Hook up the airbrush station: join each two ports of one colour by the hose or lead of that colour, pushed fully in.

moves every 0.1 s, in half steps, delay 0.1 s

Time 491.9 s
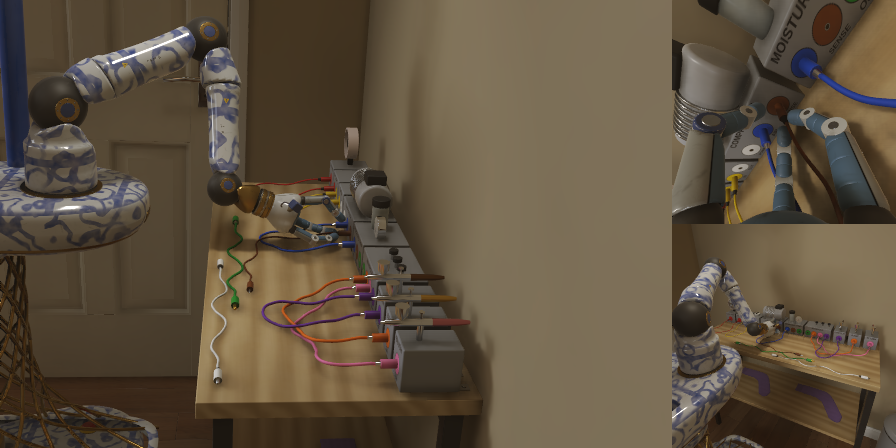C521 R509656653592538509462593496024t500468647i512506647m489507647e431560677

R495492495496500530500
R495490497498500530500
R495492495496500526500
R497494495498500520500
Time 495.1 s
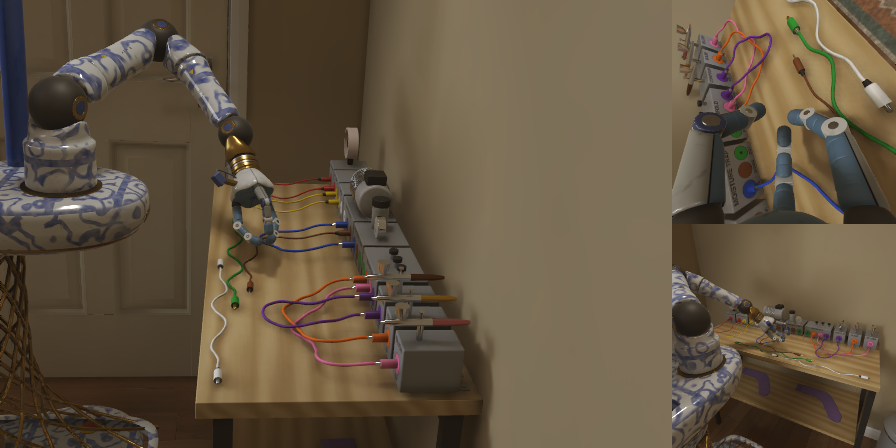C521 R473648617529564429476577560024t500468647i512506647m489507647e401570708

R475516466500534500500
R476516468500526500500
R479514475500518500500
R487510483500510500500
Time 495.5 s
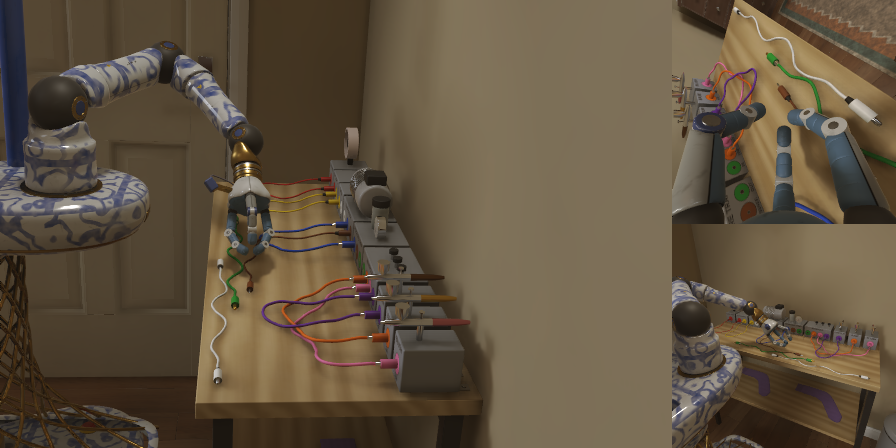C521 R468651611512564424491577563024t500468647i512506647m489507647e405581708

hold
R499504496502500500500
R498502498
R499504494
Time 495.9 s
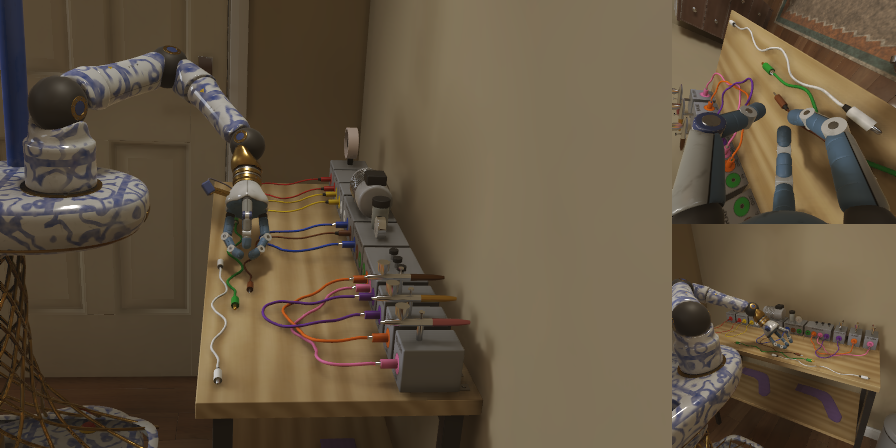C521 R466652609508564423494577563024t500468647i512506647m489507647e407583708

R503514476502502500500
R507528459
R508538453500502500500
R506540460500502500500e515550495
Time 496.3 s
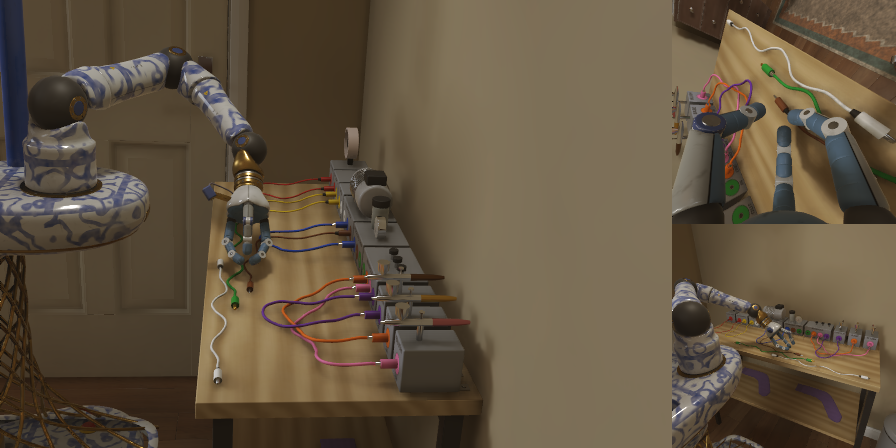C521 R467655605507564424494577564024t500468647i512506647m489507647e411583705

R504534474502502500500e506546499
R501526486
R499516494
R497508497
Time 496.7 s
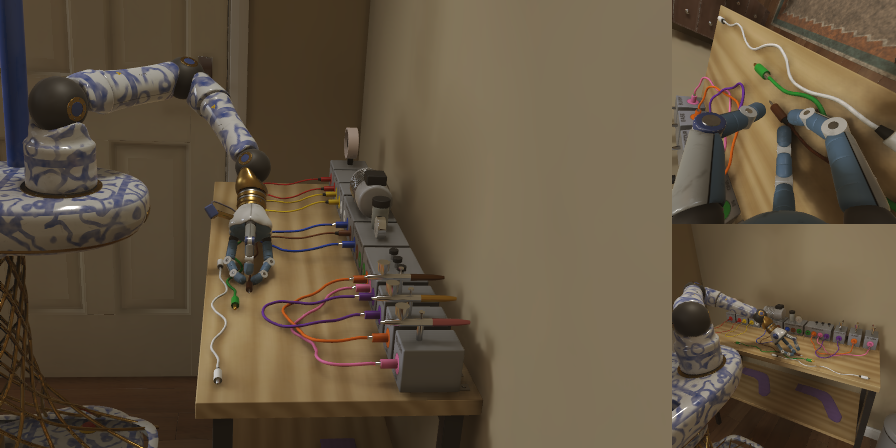C521 R469662600505564424495577564023t500468647i512506646m489506646e417588702

Ri499504501m498504501
R497504495i499506502m498506502
Ri492502500m506502501
Ri487500499m512501500
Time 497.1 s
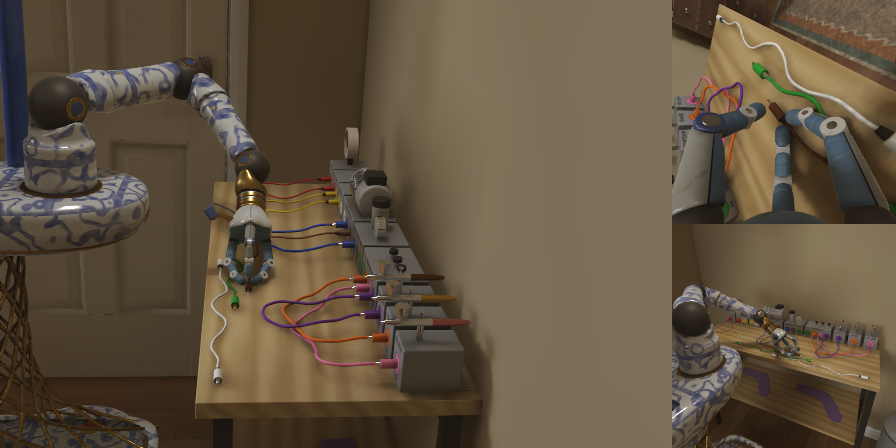C521 R468662600506564424495577564022t500468647i511505646m488505646e417588702

Ri485500498m514501499
Ri483498495m516501497
Ri482498492m519500493
Ri484500491m520501489
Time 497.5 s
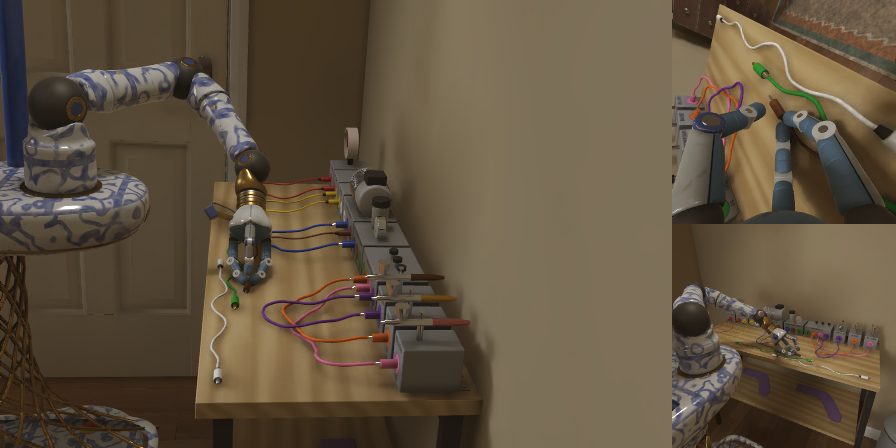C521 R469662600506564424495577564016t500468647i507503649m492503649e417588702

hold
hold
hold
hold
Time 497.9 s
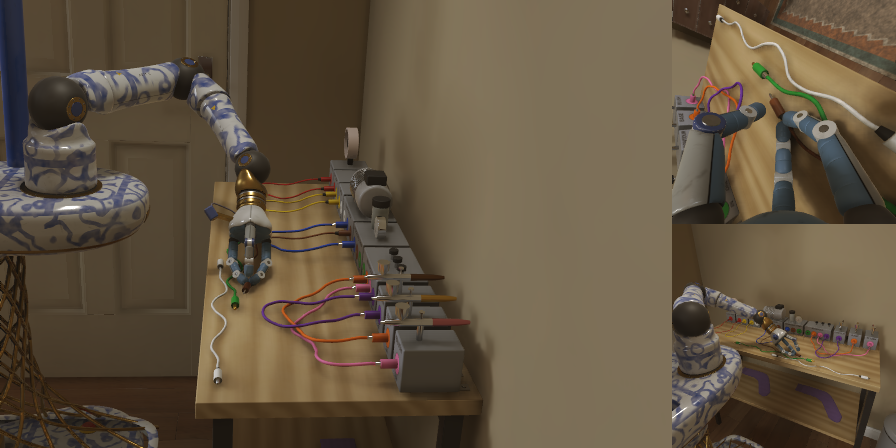C521 R469662600506564424495577564016t500468647i507503648m493503648e417588702

R499486496
R499470496
R497466497i498498496m501498496
R497470497i500497496m499496496
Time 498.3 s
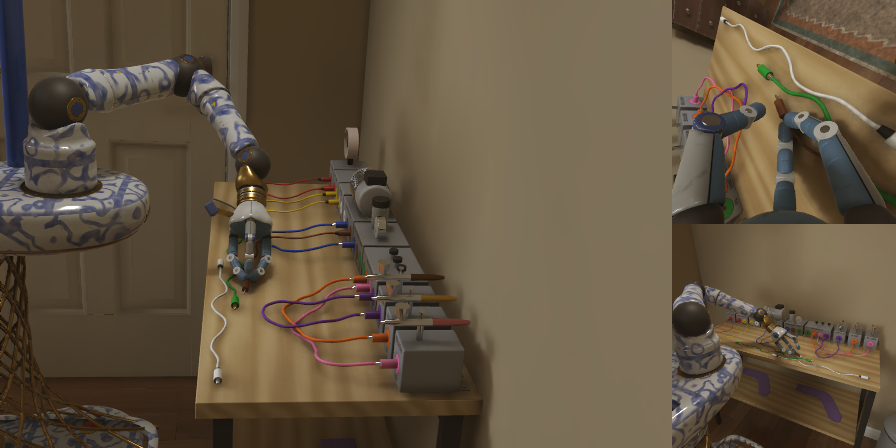C521 R469658600506564424495577564016t500468647i506505648m495505647e416584702

R497484495i500497496m498495496
R499496496i495498495m502496496
Ri491499495m505497497
Ri488501497m508499499
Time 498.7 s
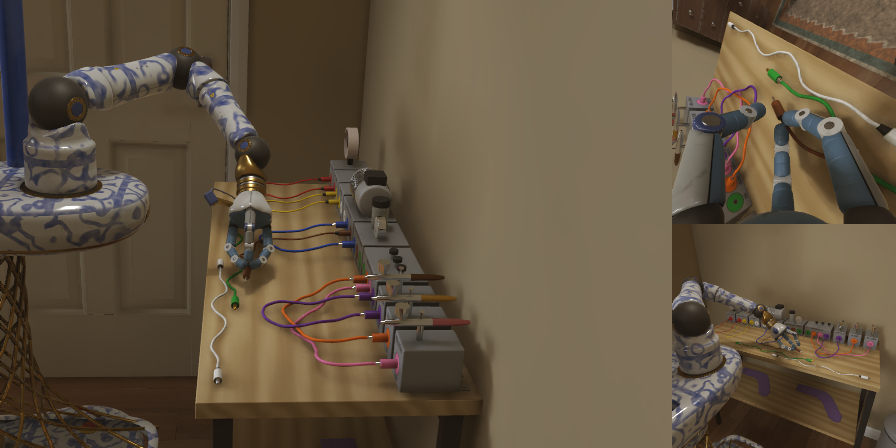C521 R468655600506564424495577564017t500468647i509501644m491501644e416582702

hold
hold
hold
R498504498
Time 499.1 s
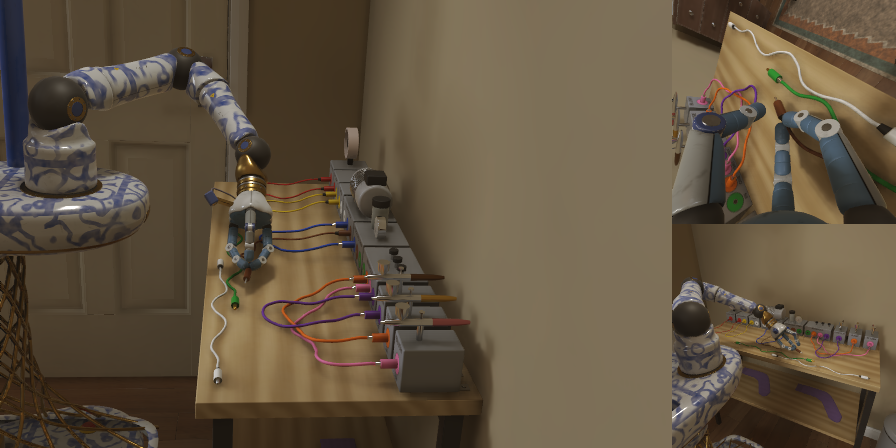C521 R469655600506564424495577564016t500468647i507503646m492502646e416582702

hold
hold
hold
R502484500496494499500
R507466508490488498500e451528537
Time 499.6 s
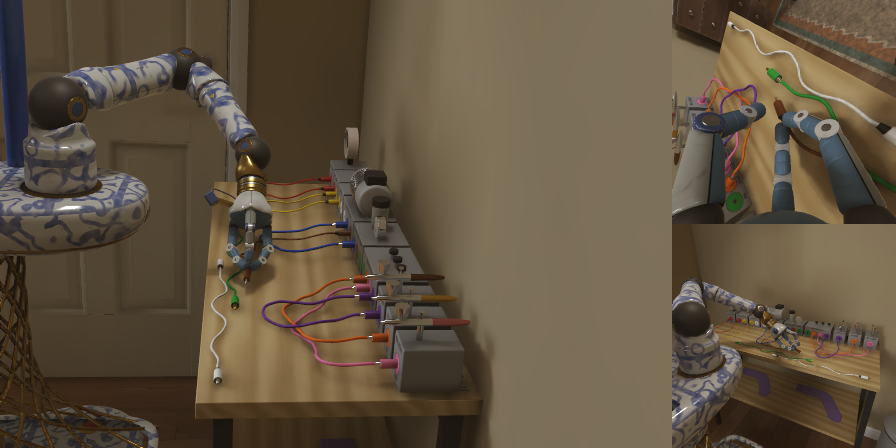C521 R469655600506564424495577564016t500468647i507503646m492502646e416583702

R508464510486480497500e445532539
R508470510484472497500e441526538
R512474511484468497500e439518538
R514476513484466497500e442516532
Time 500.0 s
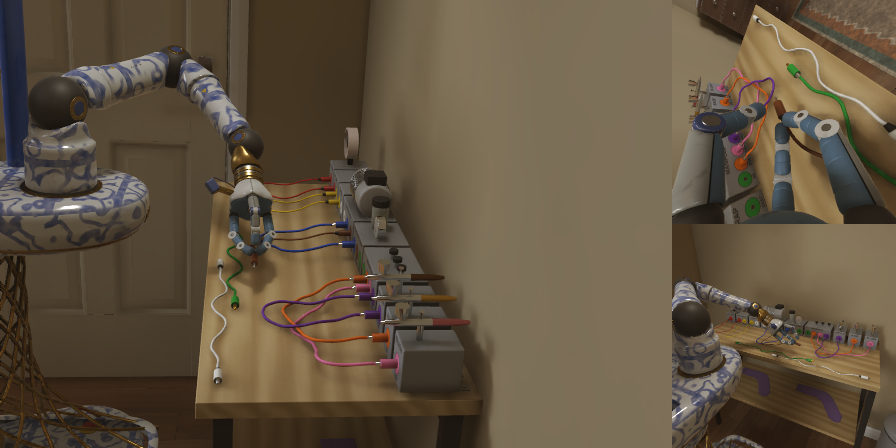C521 R471647602518556419488583555016t500468647i507503646m492502646e409582707

R517480516487464495500e445510529
R519482516489464494500
R519484514489466494500
R520486512489466494500
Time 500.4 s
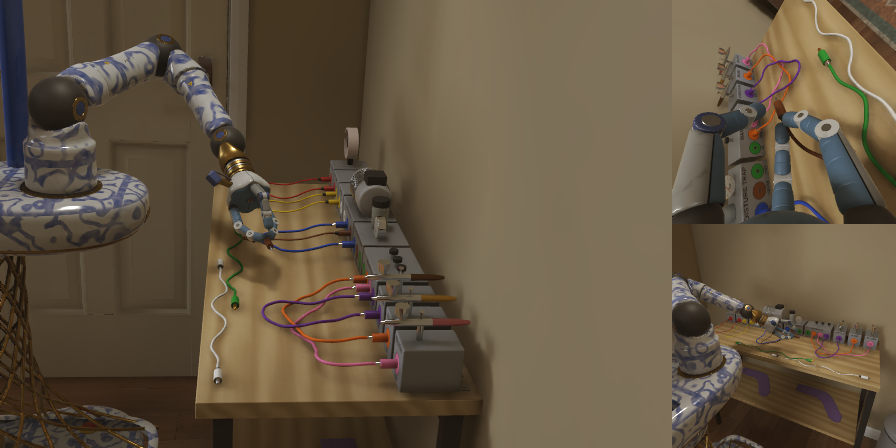C521 R476641608543546422478589540016t500468647i507503646m492502646e402573708

R522486513491464494500
R522486513491464492500
R523488515491464492500
R525490518493464492500
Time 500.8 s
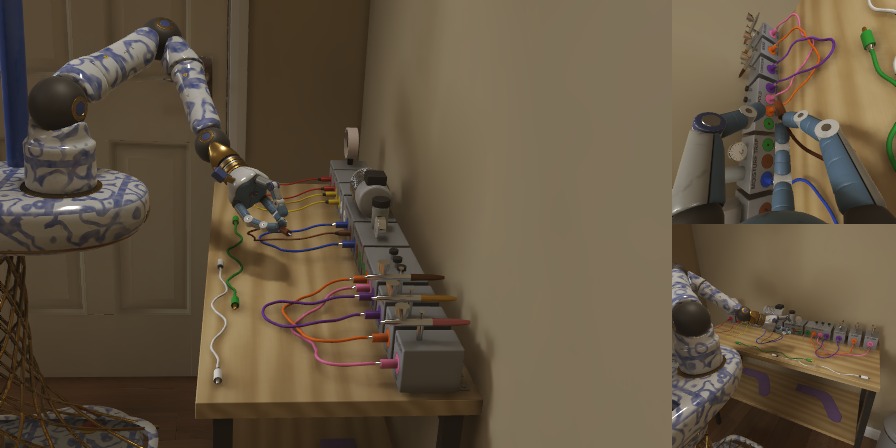C521 R481638612562539432474592528016t500468647i507503646m492502646e403566705

R527498516497464495500e508490491
R529504517499462496500e517492487
R529510517500462498500e521500486
R527514516502462500500e526506485
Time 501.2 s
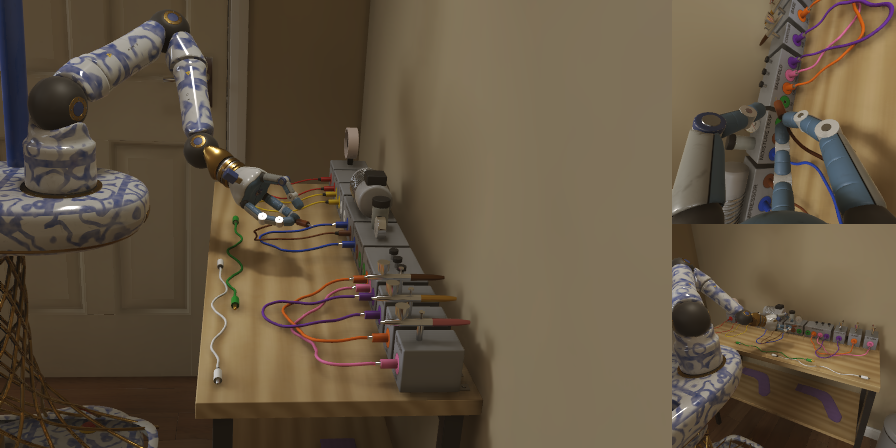C521 R488636617580534450471594518016t500468647i507503646m492502646e409562700

R528518512502462502500
R528522512501462504500
R526524512503462505500
R527526510503462505500
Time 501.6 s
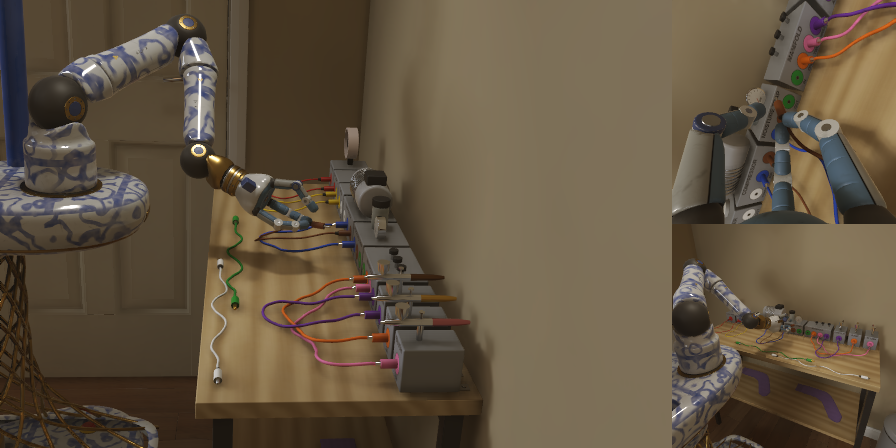C521 R495640623590536474465593509016t500468647i507503646m492502646e419564693

R525528505503462507500
R522530503500462508500
R516534499500464510500
R513538497500468510500
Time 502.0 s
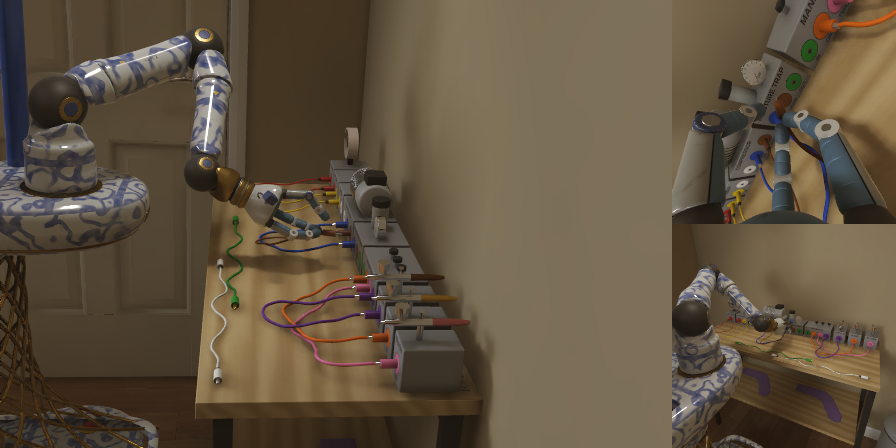C521 R500646626591541500459591500016t500468647i507503646m492502646e430569684

R513540495501476506500
R515538495500486502500
R509524498
hold
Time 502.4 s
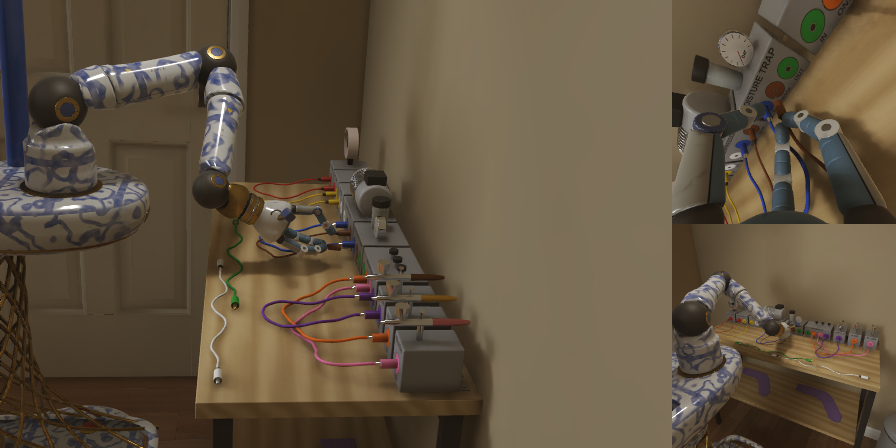C521 R503654626588546516455589492016t500468647i507503646m492502646e437577677

hold
hold
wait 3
R501500496
hold
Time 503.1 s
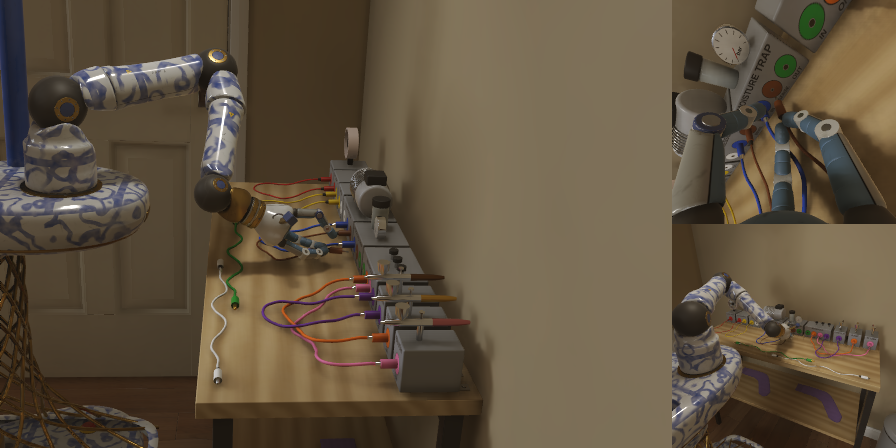C521 R503655627588546516455589491016t500468647i507503646m492502646e438578677

hold
hold
R504496493
R510494490
R512494492
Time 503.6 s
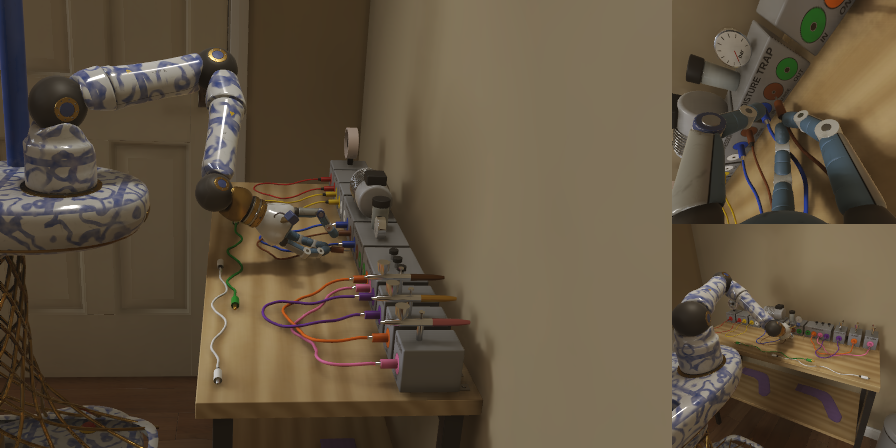C521 R504654626588546516455589491016t500468647i507503646m492502646e438578676

R511496494
R509500498
R506504499
hold
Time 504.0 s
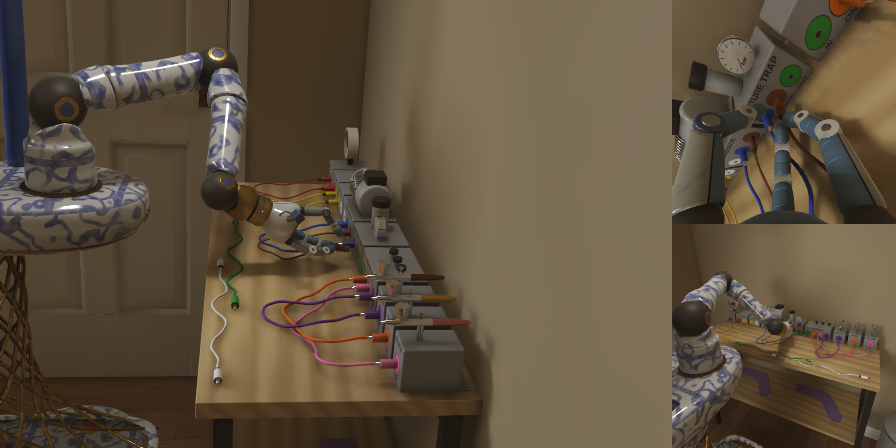C521 R507654626588546516455589491016t500468647i507503646m492502646e438577676

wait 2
R499504496
R498506498
R500506498
R502506500
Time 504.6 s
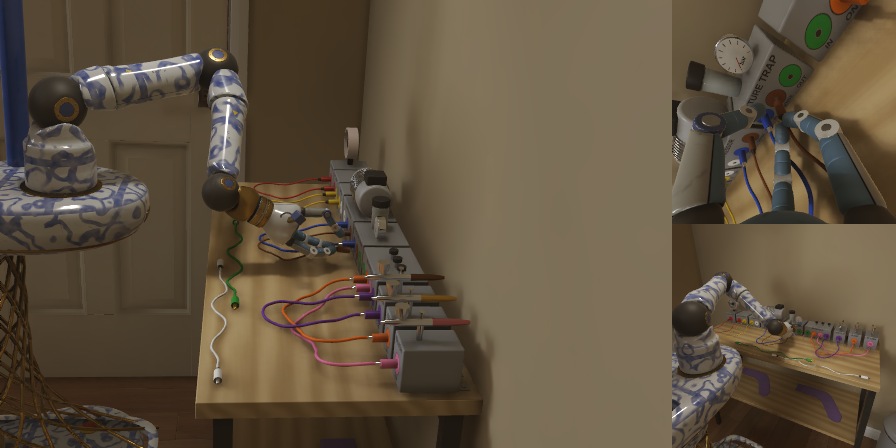C521 R507654626588546516455589491016t500468647i507503646m492502646e438577676

R504506501
R503506503
R506504501i498500499m503501499
R509502498500500498500m505501499
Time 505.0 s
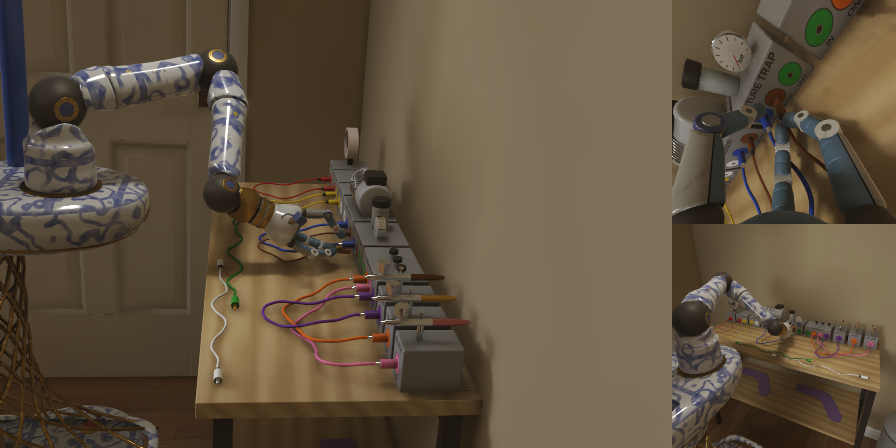C521 R508655627588546516455589491016t500468647i507503646m492502646e438578676

R509502496501500496500i496500498m508501498
R509504496501500494500i494498497m511500497
R509504498501500494500i491496496m512497495
R509502498i489492494m513494493
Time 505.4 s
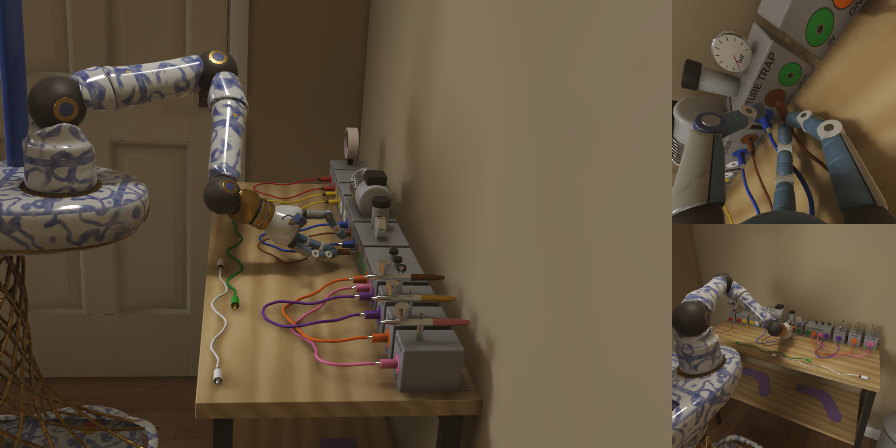C521 R508656627588544516457590492019t500468647i508506647m493506647e438579676

hold
hold
hold
R505500497
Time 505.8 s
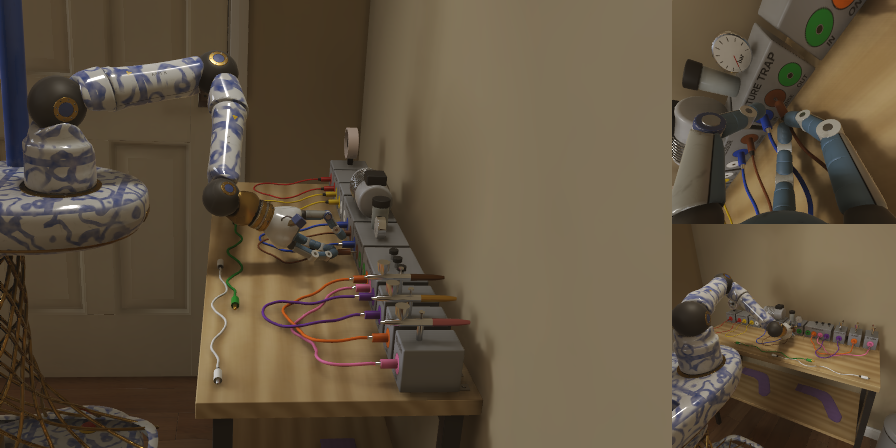C521 R508656627589543516457590492017t500468647i508504646m494504646e438579676

R498502498
R496504501
R491506502i497501499m501500500
Ri495503498m501502499
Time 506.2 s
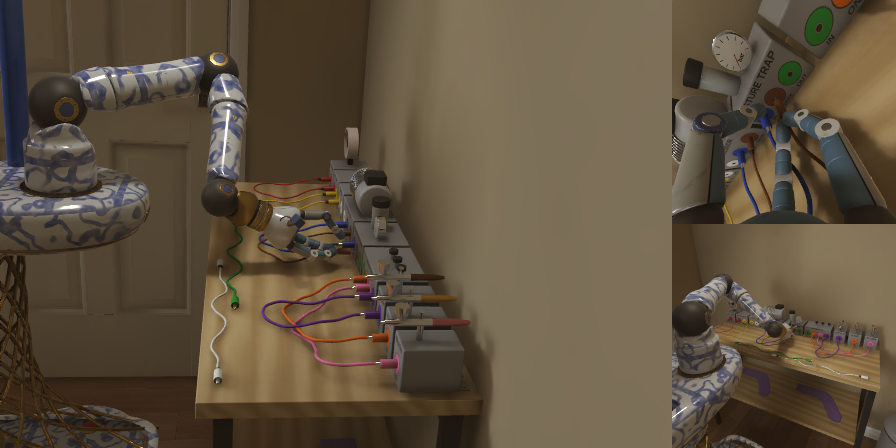C521 R508656627589543516458590492015t500468647i508502646m494502646e438579676

R497504497i492504497
Ri489503496m503502498
Ri488501495m506500497
Ri487499494m508497497
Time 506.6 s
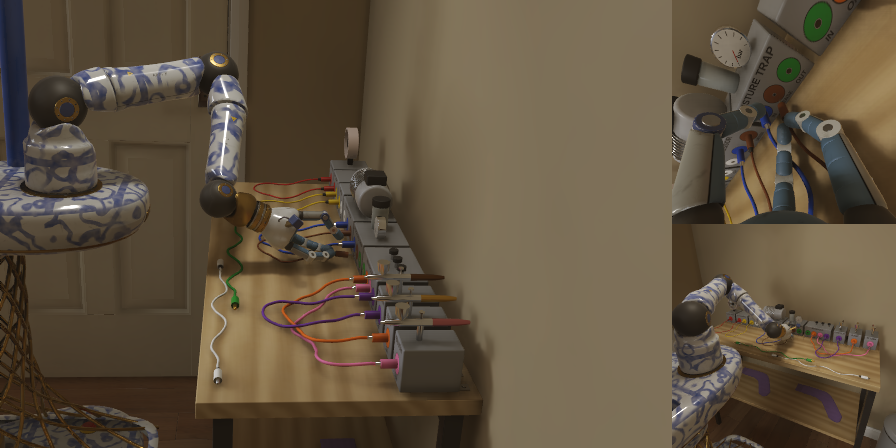C521 R507656627589543516458590492018t500468647i507505646m492505646e438580676

hold
R497500497
R493492494499500506500
R490484492498500510500
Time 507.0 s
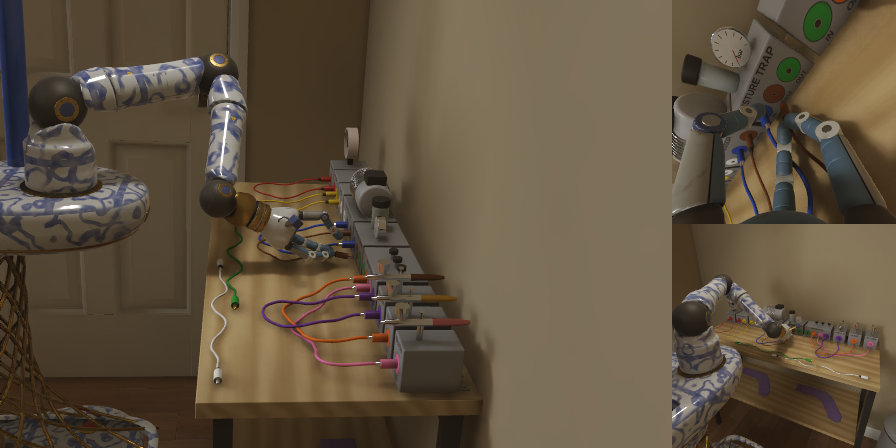C521 R507656627589543516458590492017t500468647i506505646m492505646e438580677

R490480488500500510500
R495484487500500510500
R498492489
hold
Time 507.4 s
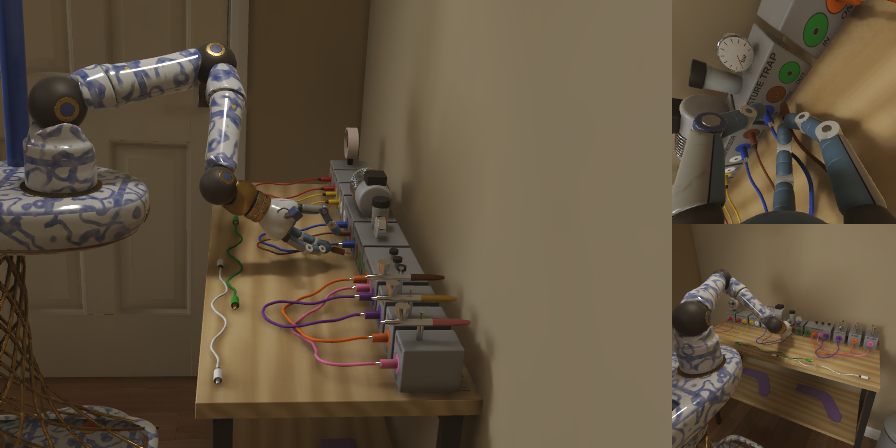C521 R505652625585550516451587491017t500468647i506505646m492505647e437574676

hold
R502488490
R507480487
R510490494
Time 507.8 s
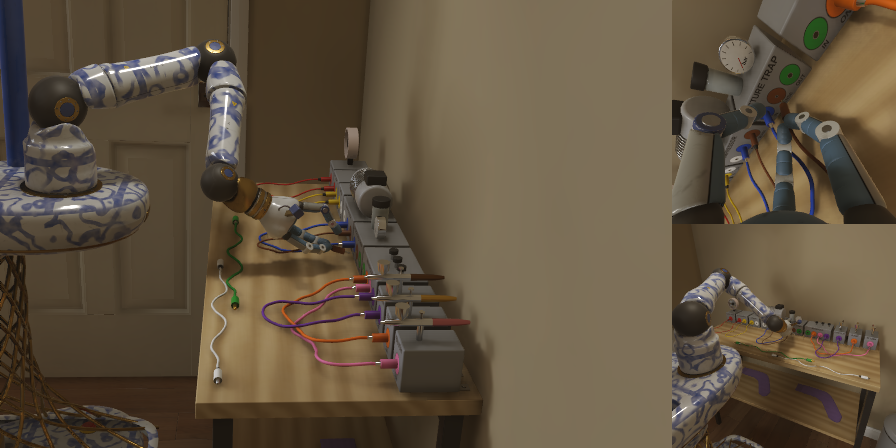C521 R506650624585550515451587491017t500468647i506505646m492505647e437572675

R510506502
R507508504
hold
hold
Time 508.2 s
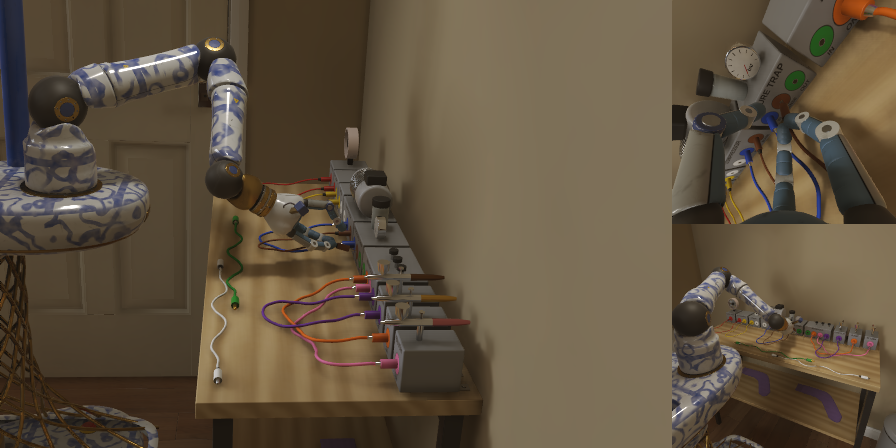C521 R508650625585550516451587491017t500468647i506505646m492505647e437572676

hold
R498502500
R500504500
R504506501
R504506501
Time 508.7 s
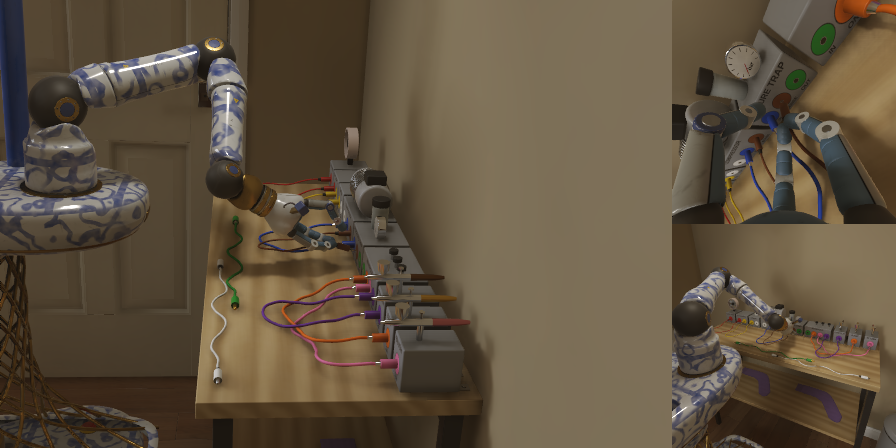C521 R508650626585550515451587491017t500468647i506505646m492505647e437572676

hold
hold
hold
R500504498
R502506500
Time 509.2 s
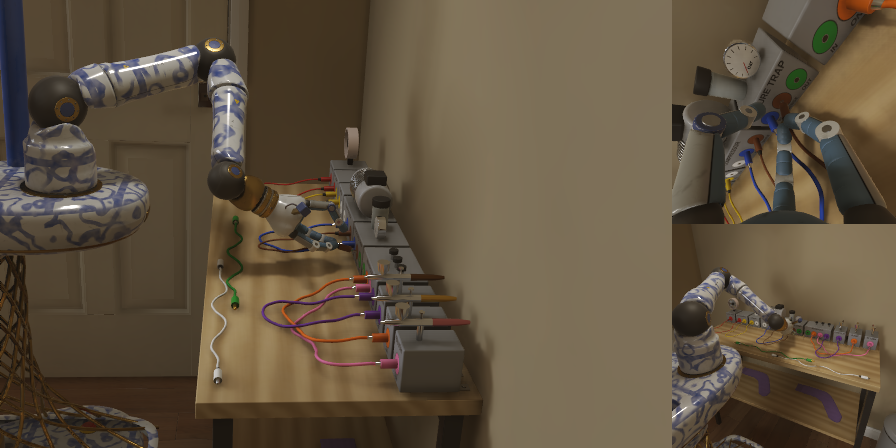C521 R508651626585550515451587491017t500468647i506505646m492505647e437573676

R502506500
R502504500
hold
hold
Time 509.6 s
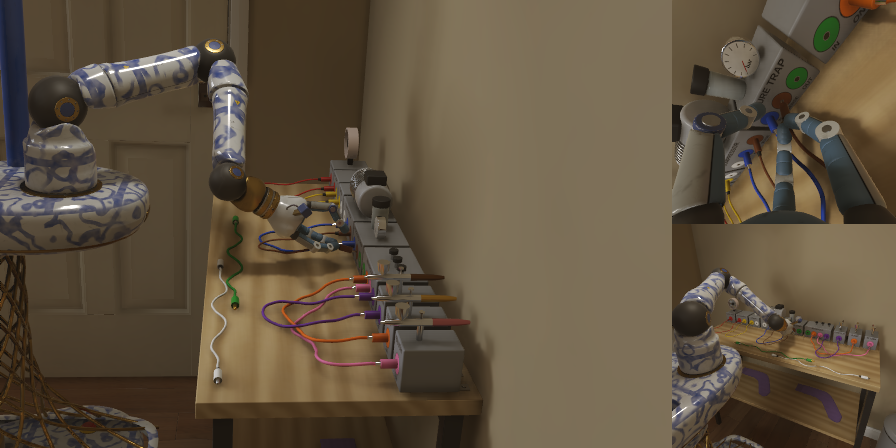C521 R509652627585550515451587491017t500468647i506505646m492505646e437573677

hold
R499506496500500498500
R499510496501500494500
R498512498502502490500
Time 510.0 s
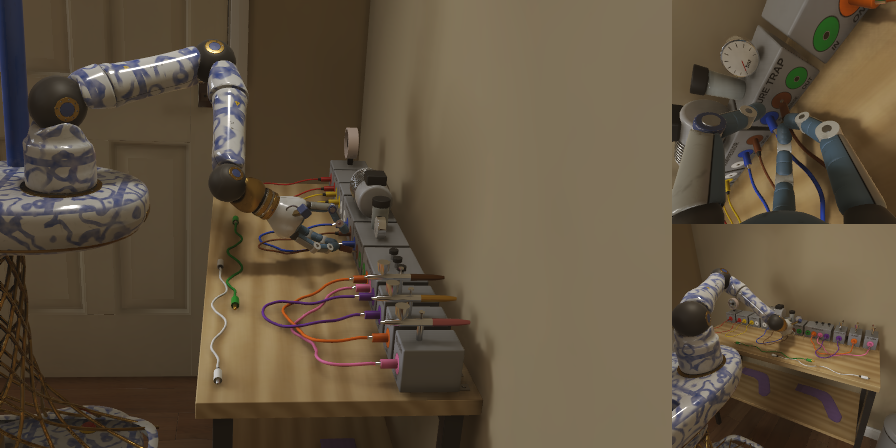C521 R509652627586549515452587491017t500468647i506505646m492505646e437574677

R498512498503504488500i499497498m504497498
R501512496503504488500i499495497m506495497
R501512496502502490500i498494496m508494496
R501512496502502490500i495495496m509495496
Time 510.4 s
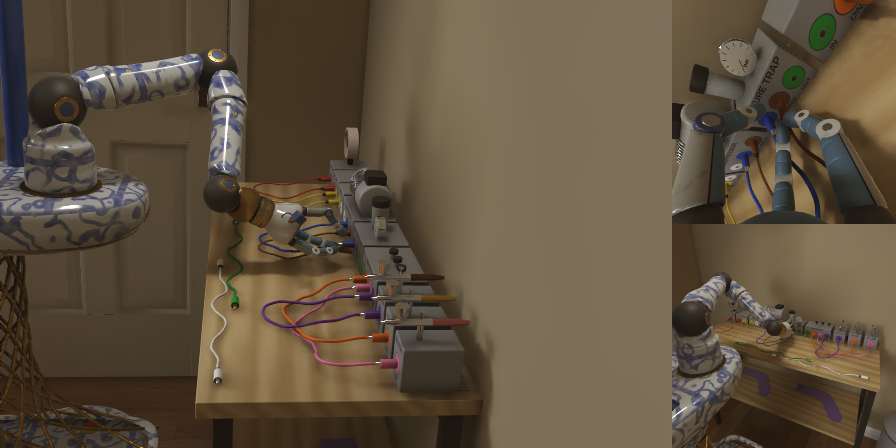C521 R509654627590542514458591494016t500468647i508502646m493502646e438578677

R501510496502502492500i492497497m509498496
R503506497501502494500i489501497m509501497
hold
hold
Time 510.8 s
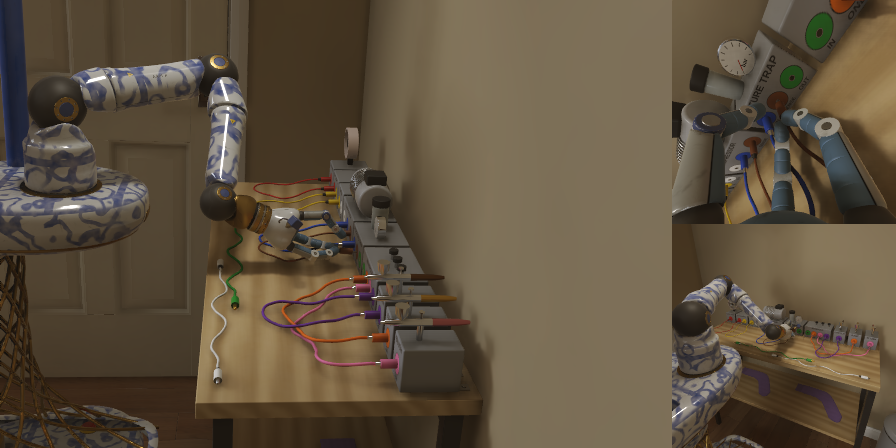C521 R508655627592538513463593495015t500468647i508501646m494501646e438581677

R509506498
R515508499
R518506500i497501499m500501499
R516502499i495501498m500502498
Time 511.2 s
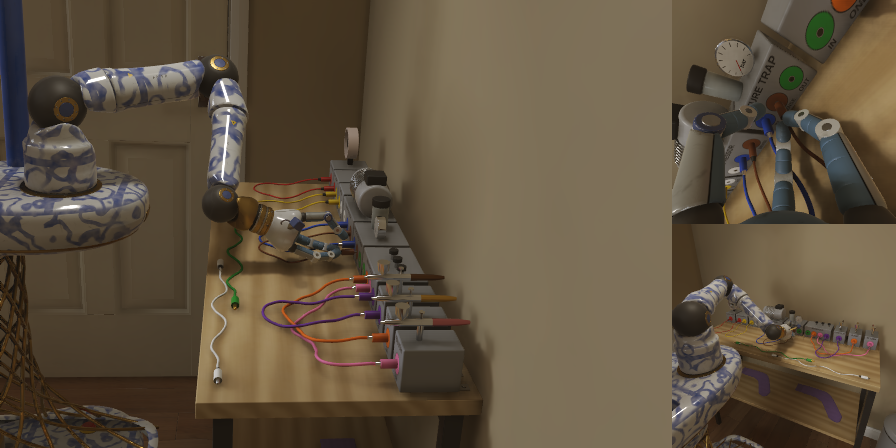C521 R510656627592538513463593495015t500468647i508503646m494503646e438582676

Ri493501497
Ri490500496m504500497
Ri489499496m508499497
Ri488497496m512498496
hold
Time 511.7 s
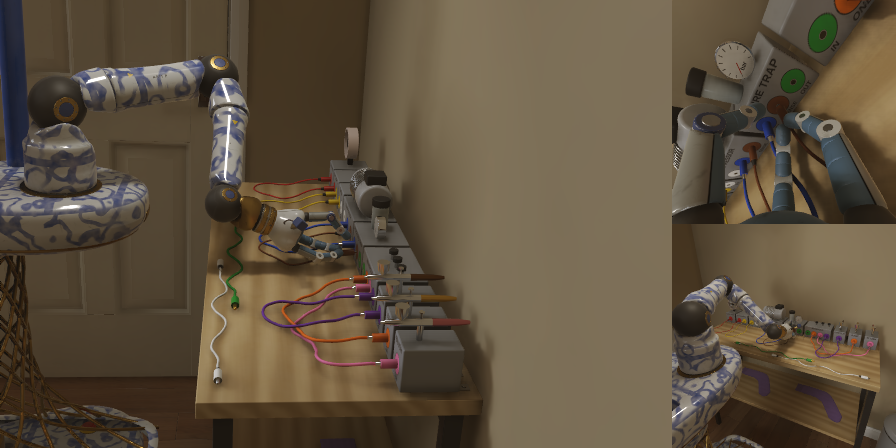C521 R511656627592538513463593495018t500468647i507504646m491504646e439581676

hold
R502504500
R500504500
R498504498
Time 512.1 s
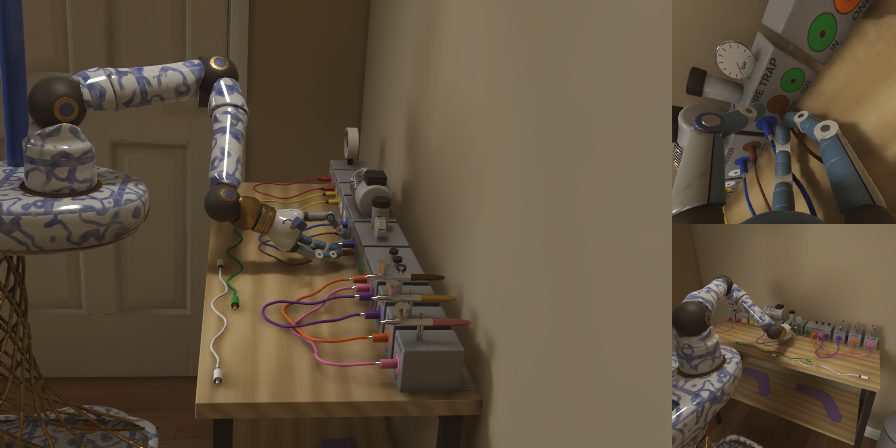C521 R511656627592537513463593495017t500468647i507504647m491504647e438581676

hold
hold
R500502498i506503500m495503500
Ri509505500m492505500
Ri510506500m490507500
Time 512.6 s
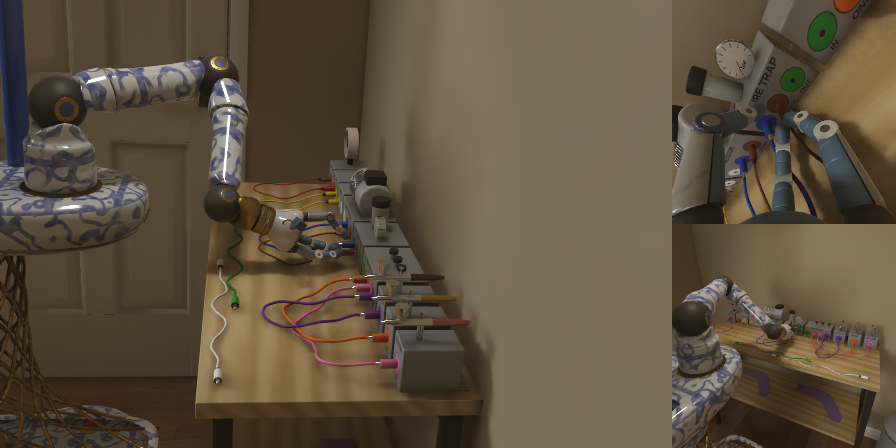C521 R511656627592537513463593495017t500468647i507504647m491503646e438582676

Ri507505501m494504501
Ri500500501m501500501
Ri496498500m504499501
Rm504499500
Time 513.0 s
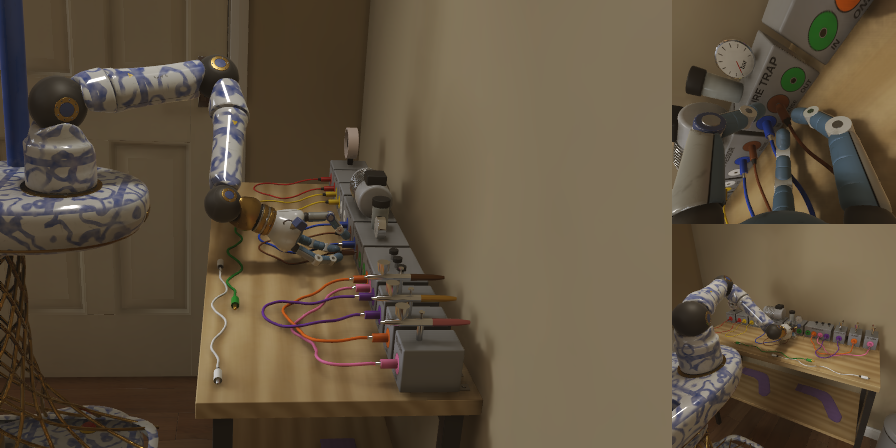C521 R511656627592537513463593495029t500468647i515509648m485508647e438582676

hold
hold
hold
R498506498500504492500t500506500i506504500m494503500
R497510497501508486500t500512500
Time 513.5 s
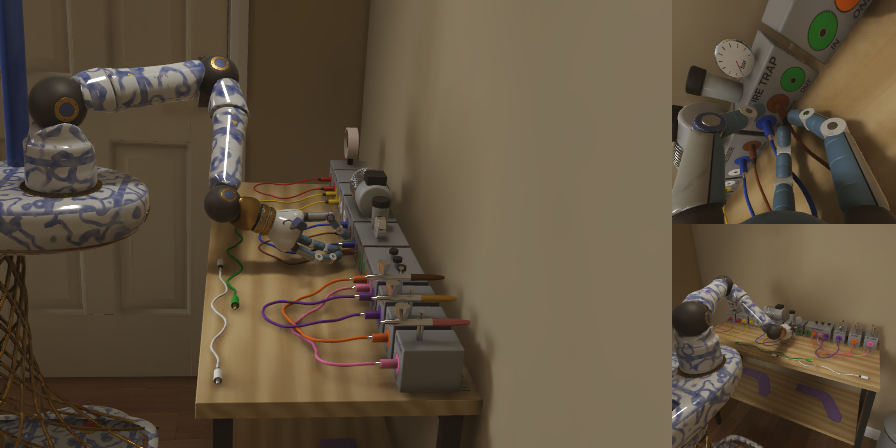C521 R511656627592537513463593495024t500468647i512507647m488507647e438582676

Rt500504499i492495497m507496497
R497502497501502496500t500502500i502501500m497503501
Rt500502500i500500499m500501501
R498502498t500505500i506504501m493505501
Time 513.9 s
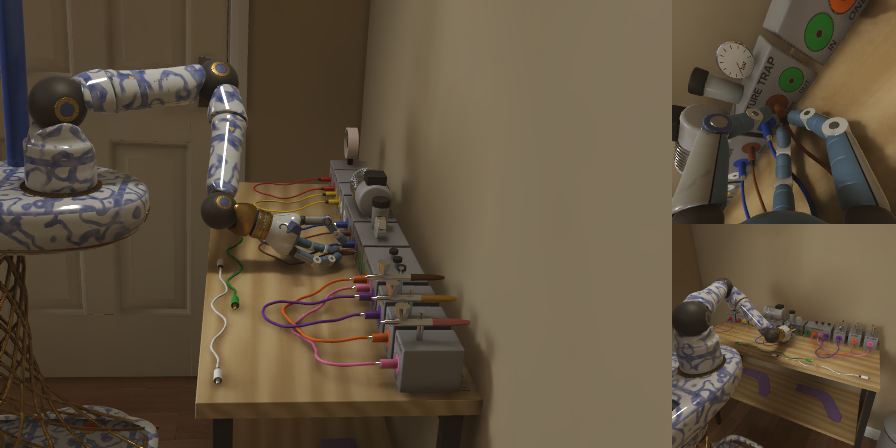C521 R510657627594531510469595497019t500475646i511507646m488506646e438584677

Rm494504501
Rm494504501
Rm495504501
hold
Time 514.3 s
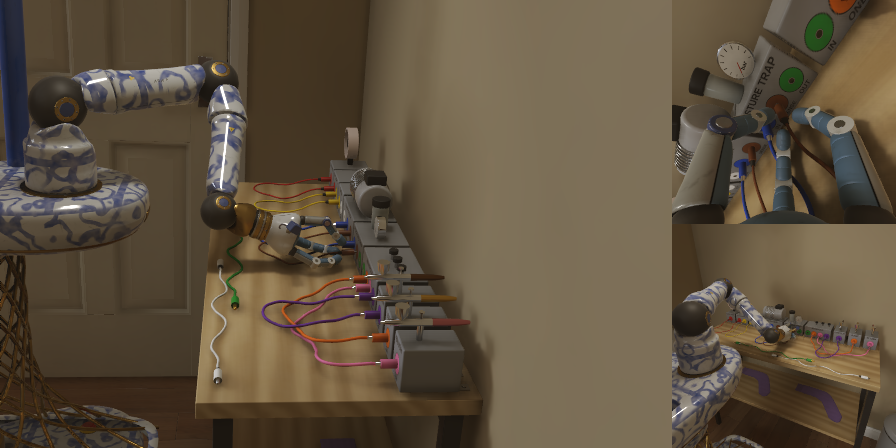C521 R510657627595531510469595497024t500480646i517510647m483509647e438584677

Rt500502500i497498500m501500500
R498506498t500508500i496497500m508496500
R498508500t500505500i495497500m509495500
R498506498t500505500i495497500m505498500
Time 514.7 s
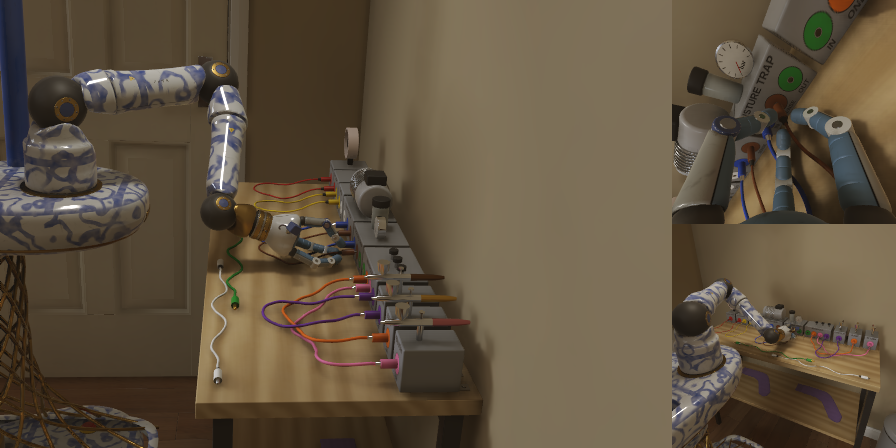C521 R510657627594531510469595497017t500485647i514508647m485508647e438585677

Rt500501500i499499499
Rt500511495i487492492m513493492
Rt500502500i498499500m502499500
R501498496t500504498i494497497m506497497
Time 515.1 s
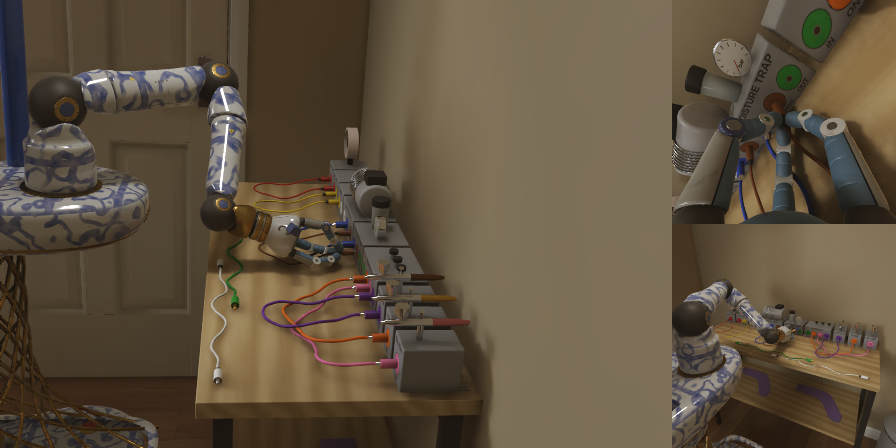C521 R510658627594531510469595497003t500490645i509505645m492504645e438585677

R501496496t500502499i496498498m505498498
R505496497t500503499i495497498
R507498497
R511498498i495497498
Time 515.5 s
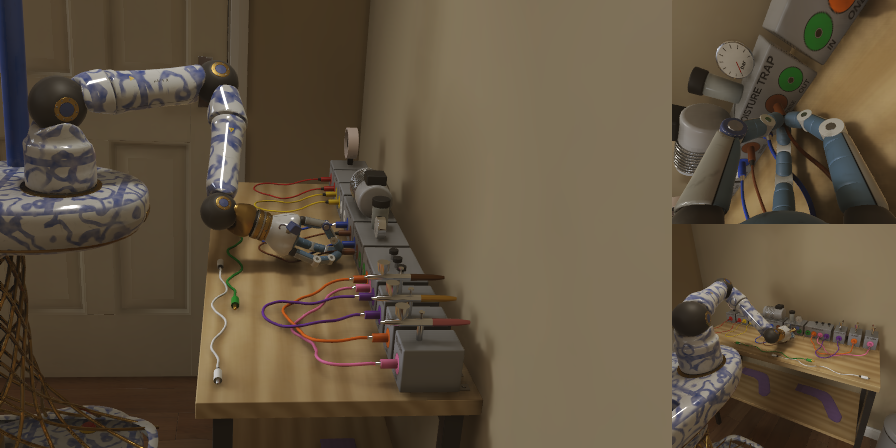C521 R510657627594531510469595497003t500491645i508505645m492505645e438585677

R516498499t500503498i494496497m507496497
R520500500t500504498i493496496m508495496
R524500501t500505498i492495496m509495495
R526502502t500505498i491494495m510493494
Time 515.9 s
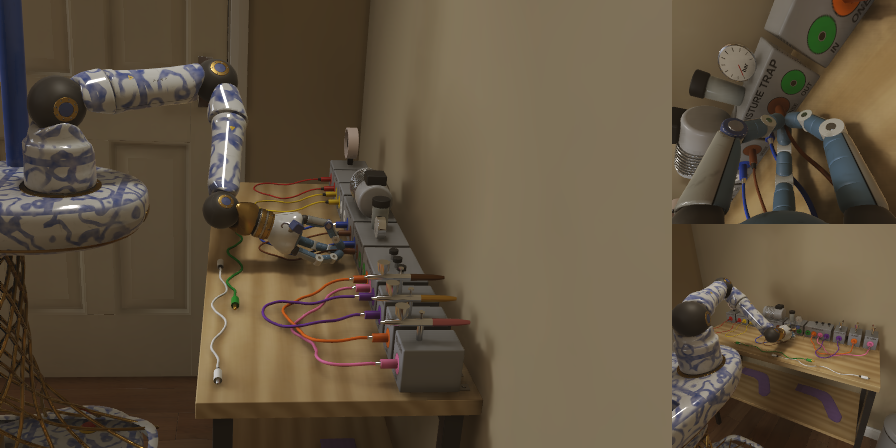C521 R512656627594531510469595497002t500493644i508505645m492506646e438584677

R530502502i489493494m511492493
R533502501t500504499i488492493m513491492
R531500500t500503499i487492492m514490491
R531502500t500503499i486491491m515489490
